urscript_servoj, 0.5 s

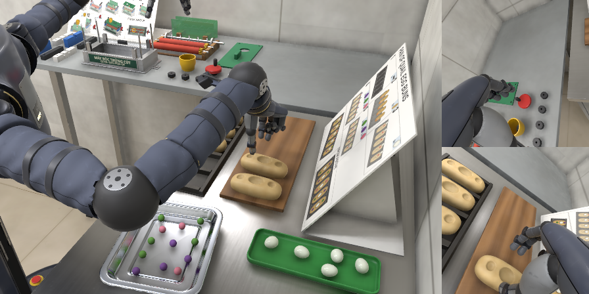R joints 87 52 -74 91 91 -67 -5, 602 -215 87, 0 0 -100, 72 69 -1, 50, tips 15 14 125, 23 80 125, 6 80 125, -10 40 65, -21 39 59. L joints 105 60 -65 109 82 -99 46, 501 280 254, 0 0 -100, -100 0 0, 96, tips 15 12 123, 21 -106 124, 4 -106 125, -13 -107 122, -28 -104 102. Torso joints 629. Camera 291 -941 605, 24 79 -56, 96 -30 -1
servoj([1.5154, 0.9011, -1.2976, 1.5888, 1.5958, -1.1630, -0.0941]) # right
rq_move(121) # right
set_thumb([0.015, 0.014, 0.125]) # right
set_index([0.023, 0.080, 0.125]) # right
set_middle([0.006, 0.080, 0.125]) # right
set_ring([-0.010, 0.040, 0.065]) # right
set_little([-0.021, 0.039, 0.059]) # right
servoj([1.8407, 1.0447, -1.1347, 1.8985, 1.4284, -1.7318, 0.8027]) # left
rq_move(0) # left
set_thumb([0.015, 0.012, 0.123]) # left
set_index([0.021, -0.106, 0.124]) # left
set_middle([0.004, -0.106, 0.125]) # left
set_ring([-0.013, -0.107, 0.122]) # left
set_little([-0.028, -0.104, 0.102]) # left
set_torso([0.629])

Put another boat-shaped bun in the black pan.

servoj([1.4954, 0.9071, -1.2949, 1.5495, 1.5946, -1.1466, -0.1313]) # right
set_index([0.023, 0.079, 0.125]) # right
set_ring([-0.010, 0.041, 0.065]) # right
servoj([1.8408, 1.0436, -1.1352, 1.8979, 1.4282, -1.7323, 0.8030]) # left
